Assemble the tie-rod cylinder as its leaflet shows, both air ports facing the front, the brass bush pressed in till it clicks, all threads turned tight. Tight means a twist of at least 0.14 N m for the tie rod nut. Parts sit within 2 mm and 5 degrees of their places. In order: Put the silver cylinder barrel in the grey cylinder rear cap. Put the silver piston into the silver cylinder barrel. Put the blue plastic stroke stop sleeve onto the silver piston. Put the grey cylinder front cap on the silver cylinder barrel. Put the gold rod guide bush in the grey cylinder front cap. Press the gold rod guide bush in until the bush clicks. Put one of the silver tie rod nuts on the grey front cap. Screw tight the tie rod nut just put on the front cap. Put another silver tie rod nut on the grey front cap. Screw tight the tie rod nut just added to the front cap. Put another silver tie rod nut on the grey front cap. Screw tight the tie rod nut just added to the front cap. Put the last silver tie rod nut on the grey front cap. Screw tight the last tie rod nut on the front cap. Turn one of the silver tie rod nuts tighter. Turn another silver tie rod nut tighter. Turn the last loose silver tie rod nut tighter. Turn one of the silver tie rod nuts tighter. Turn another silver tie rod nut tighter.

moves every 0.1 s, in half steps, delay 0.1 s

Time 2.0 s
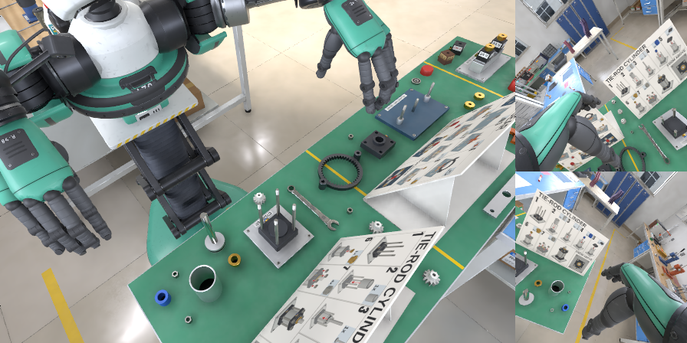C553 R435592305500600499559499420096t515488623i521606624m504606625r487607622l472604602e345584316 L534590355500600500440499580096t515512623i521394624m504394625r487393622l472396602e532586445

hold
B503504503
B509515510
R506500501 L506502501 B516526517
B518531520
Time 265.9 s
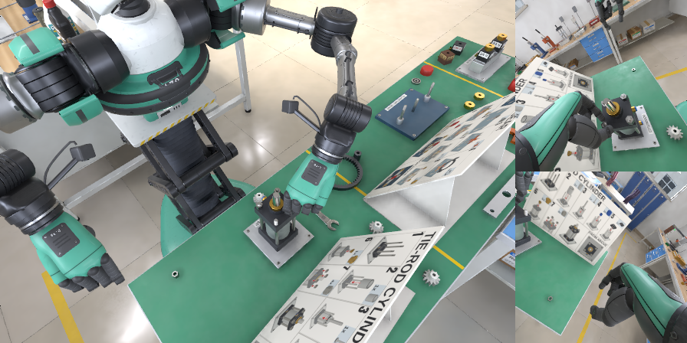C553 R429631296500600500570500429021t515521624i515572625m506543574r490540566l479539559e331600337 L512648334488599507555501584006t523467624i516437625m507455562r490457556l478458551e542609431

Lt494503500i499500500m500501506r500501503l500501503
Lt493502501r500502507l500501504
Lr500501503l500501502
R501502502500498500500 L500496500t497502500i500499500m500500502r500500502l501502504e502490499
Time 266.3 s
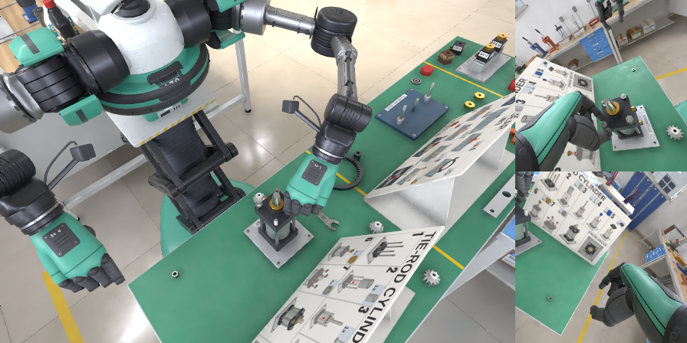C553 R429631296500600500570500429021t515521624i515572625m506543574r490540566l479539559e331600337 L512648334488599507555501584009t517470624i515436625m507456568r490459561l478459555e542609431

R502510503502488499500 L500476500r500500502l501501504
R506520508503476498500 L501454502m499500502
R508532511504462499500 L500432503m499500502
R511542515504450499500 L504422509500496500500m500500502r500500502l500500501
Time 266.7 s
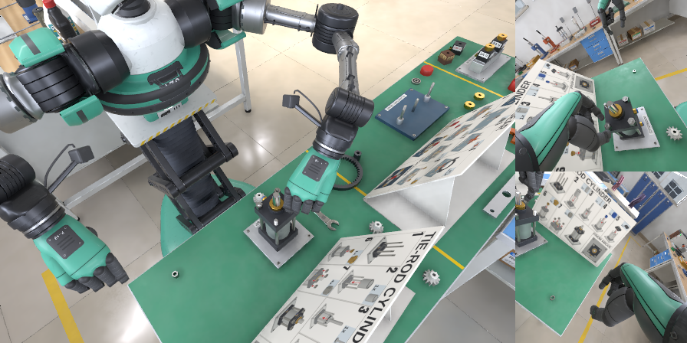C553 R431635298500600502582501442021t515521624i515572625m506543574r490540566l479539559e331600337 L512639334488599507555501584011t515472624i515435625m506457570r490459564l479461559e542605431

R512548516506446498500 L522440536500482497500m500500502
R515548517508444497500 L540468568499466496500m500500502
R514546519506444498500 L551486587498456497500m500500502r500501501e521484616
R514546519506444498500 L556498593498452497500m500500502e511484626
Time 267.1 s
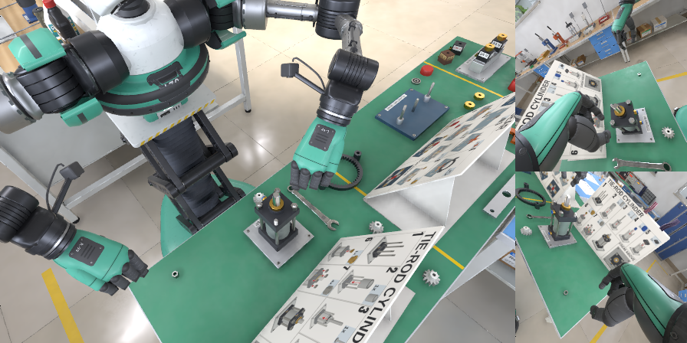C553 R433644301499600506597503475021t515521624i515572625m506543574r490540566l479539559e333599335 L518630343490599504539500592011t515472624i515435625m506457572r490459565l478461559e546600447

R513548518506442498500 L556504593499452496500m500500502
R513550515506442498500 L555506591501452494500
R513548515506444498500 L555506591501452494500
R512548516506444498500 L555504591502452496500
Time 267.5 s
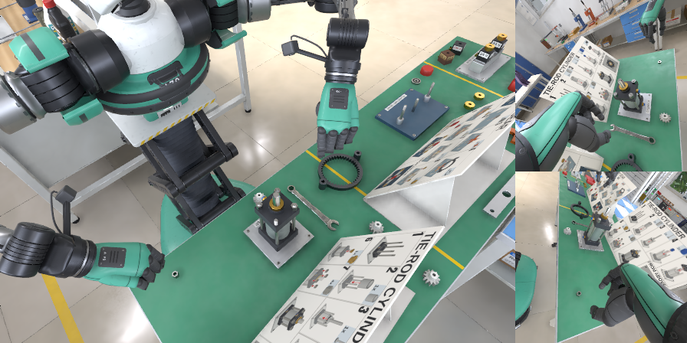C553 R436655305496600509598502518021t515521624i515572625m506543574r490540566l479539559e340597327 L530631363493600499504501600011t515472624i515435625m506457574r490460566l478461559e544598473

R512548516506444498500e554488458 L552502588502454496500
R512548516506446498500e558488460 L551502584502456496500
R511544512503454498500 L549504581502458496500
R508544511503466500500 L547504577504460495500
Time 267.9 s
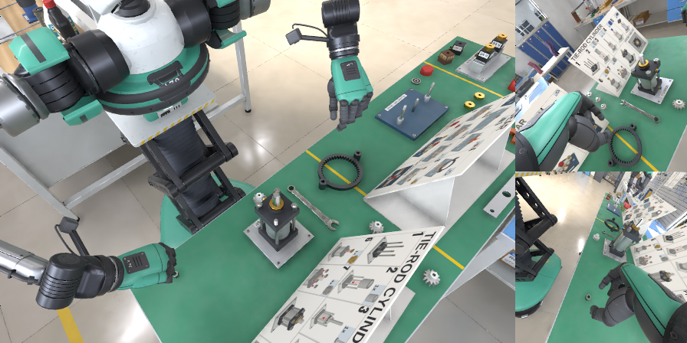C553 R439667308492599511581500558021t515521624i515572625m506543574r490540566l479539559e352596319 L543632384497600498466501594011t515472624i515435625m506457574r490460566l478461559e536596492

R505536506503482500500 L541502569504464495500
R501528502500494500500 L537502560502468496500
R500516500 L526502546503478498500
L517502530502486499500
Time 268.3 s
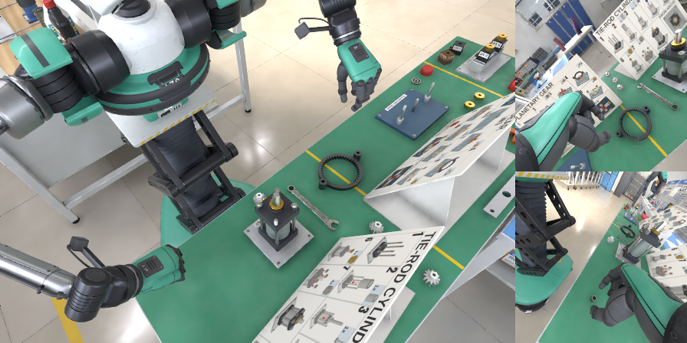C553 R440673309491599511576500565021t515521624i515572625m506543574r490540566l479539559e356597317 L550632396500600499446501584011t515472624i515435625m506457574r490460566l478461559e528595502

L509500513502492499500
L502500503
hold
hold
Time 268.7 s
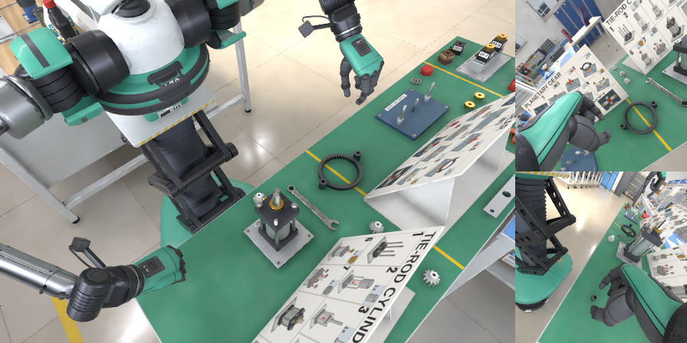C553 R440673309491599511576500565021t515521624i515572625m506543574r490540566l479539559e356597317 L552633399500600500442500582011t515472624i515435625m506457574r490460566l478461559e527595503

hold
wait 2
R500502500500510500500t501505500i500496500
R503506500500522500500
R504510502500536500500t500504500i500496500
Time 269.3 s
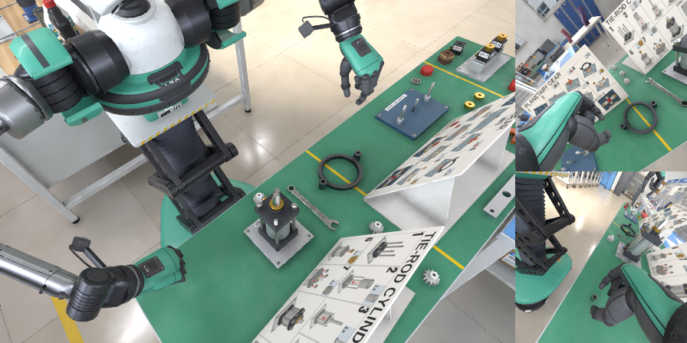C553 R440674309491599511580500561019t515523624i515571625m506543574r490540566l479539559e355597318 L552633399500600500442500582011t515472624i515435625m506457574r490460566l478461559e527595503

R505512504500544500500t500502500
R505512504500546500500t500507499i500493499m500500498r500500498l500500498
R505514504500542500500t500501500i500499500m500501500r499500500l501500500
R502518503500532500500t500506499i500494499m500500499r500500499l500500499
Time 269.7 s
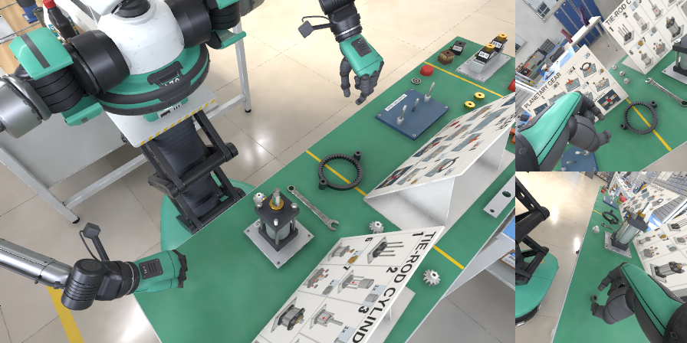C553 R441677310496599514596500529009t515530624i515565625m506543573r490540565l479539558e348598321 L552633399500600500442500582011t515472624i515435625m506457574r490460566l478461559e527595503

R501522502500520500500t500497501i500502501m500500501r500500501l500500501
R500524500500510500500r500500501
R500522500
R500512500497500500500
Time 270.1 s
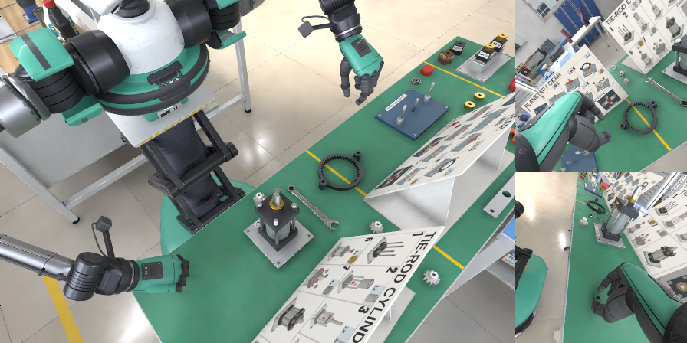C553 R442681310498599515598499520013t516527625i516566626m506543574r490540566l479539559e348599322 L552633399500600500442500582011t515472624i515435625m506457574r490460566l478461559e527595503

R498508501t499499500i499501500
hold
hold
R497504500t499505500i500495500
R496500501
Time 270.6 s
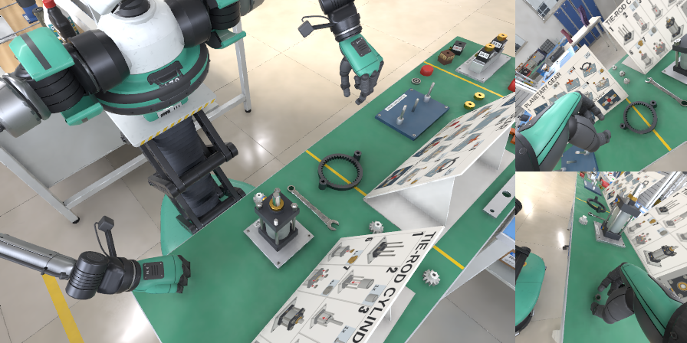C553 R442681310497599513598500520013t515527624i515566626m506543574r490540566l478539559e348599322 L552633399500600500442500582011t515472624i515435625m506457574r490460566l478461559e527595503

R497498500i501494500
Rt500505500i501494500
Rt500505500i500494500
Rt500505500i500494500
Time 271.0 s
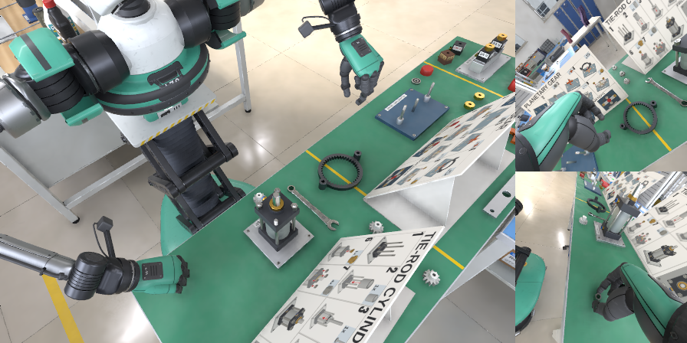C553 R441681310497599513598500520004t515533625i516560626m506543574r490540566l478539559e347599322 L552633399500600500442500582011t515472624i515435625m506457574r490460566l478461559e527595503

Rt500501499i500497499
Rt501507498i501493497m500500499r500500499l500500499
Rt501512496i502488495m500500497r500500497l501500497
Rt502516495i503486495
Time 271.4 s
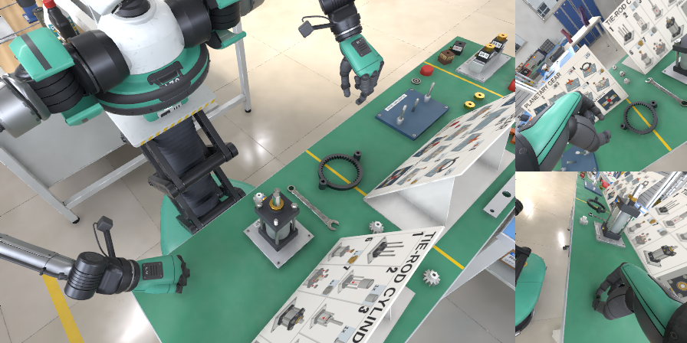C553 R442681310497599513598500520002t515533625i516557625m506543574r490540566l478539559e347599322 L552633399500600500442500582011t515472624i515435625m506457574r490460566l478461559e527595503

Ri502487495m500500497r500500497
Ri502486495m500500497r500500497l501501498
Rm500500497l501501498
Rm500500497r500500497l500500498
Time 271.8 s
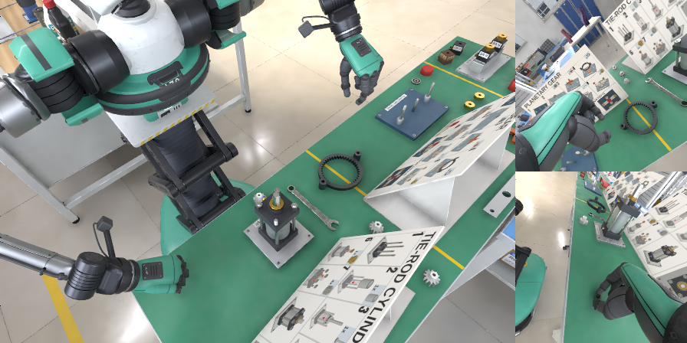C553 R442681310497599513598500520001t515534624i516557625m506544569r490540561l479540555e347599322 L552633399500600500442500582011t515472624i515435625m506457574r490460566l478461559e527595503

R500496500m500500497r500500497l500500498
R500478500
R502456499m500500497r500501497l500501498e494490505
R516436495500496500500e503482498
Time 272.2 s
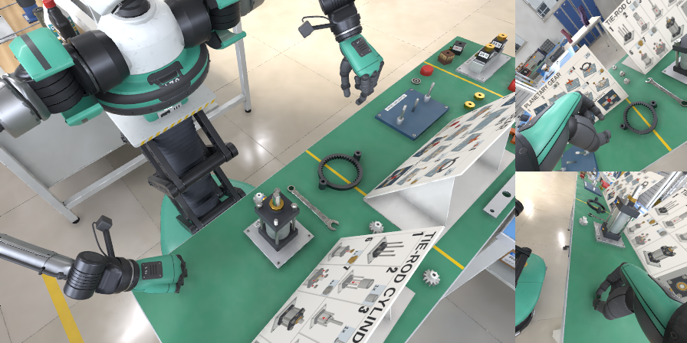C553 R442678310497599514598500520001t515534624i516557625m507544567r490540559l479540553e346598323 L552633399500600500442500582011t515472624i515435625m506457574r490460566l478461559e527594503

R535428494500492500500
R562438490501486502500m500501498r500501499l500501499
R584450483501482502500
R594456483500480500500
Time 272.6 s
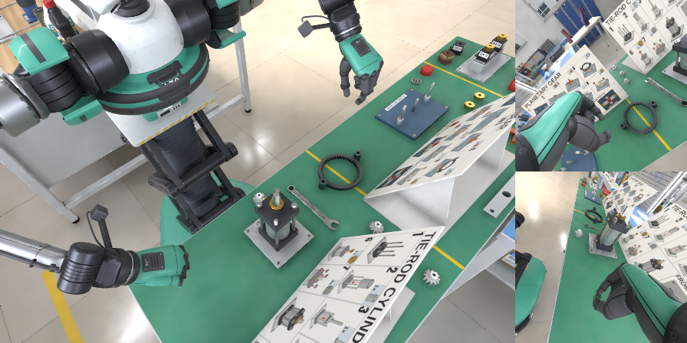C553 R454663308496599513596500530001t515534624i516557625m507545564r490541557l478541552e357594317 L552633399500600500442500582011t515472624i515435625m506457574r490460566l478461559e527594503

R595456488500480500500r499501499e598478465
R592452497500478500500e602478473
R591450503499476498500e599478482
R588450512499476498500e595482490
